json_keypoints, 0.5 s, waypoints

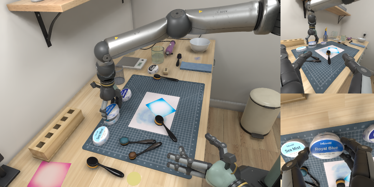R 629 -556 799, 4 -5 -100, -76 -65 0, 91, tips 0 -57 145, 23 43 147, 0 52 146, -23 39 147. L 470 -150 902, 0 -100 0, -100 0 0, 84, tips 0 51 145, 23 -103 129, 0 -50 147, -23 -102 129. Camera 758 122 1393, -31 -73 -61, -90 43 -7
{"right": {"points": [624.1, -550.3, 919.2, 671.7, -520.1, 799.6, 587.2, -592.1, 799.3], "thumb": [0.0, -56.5, 144.5], "index": [23.0, 43.5, 146.6], "middle": [0.0, 52.2, 146.3], "ring": [-23.0, 39.3, 146.7]}, "left": {"points": [470.0, -30.4, 902.5, 418.0, -150.3, 901.9, 521.6, -150.5, 902.2], "thumb": [0.0, 51.4, 145.2], "index": [23.0, -103.0, 128.6], "middle": [0.0, -49.8, 146.7], "ring": [-23.0, -102.5, 129.2]}}

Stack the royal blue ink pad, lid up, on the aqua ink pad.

{"right": {"points": [625.6, -551.7, 900.9, 674.4, -521.1, 781.4, 588.2, -594.6, 781.1], "thumb": [0.0, -57.6, 144.5], "index": [23.0, 45.0, 146.6], "middle": [0.0, 53.8, 146.3], "ring": [-23.0, 40.7, 146.7]}, "left": {"points": [469.5, -29.9, 902.4, 417.1, -149.8, 901.9, 521.4, -149.9, 902.1], "thumb": [0.0, 51.5, 145.1], "index": [23.0, -102.4, 129.0], "middle": [0.0, -50.2, 146.7], "ring": [-23.0, -102.4, 129.3]}}
